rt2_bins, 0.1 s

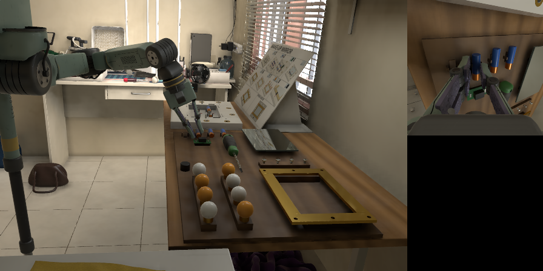R 663 124 34, 42 2 -91, 90 5 42, 16. Base. Camera 612 -876 366, 7 94 -33, 100 -6 5

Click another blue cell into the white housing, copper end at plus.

0 128 128 128 128 128 128 255 128 128 128
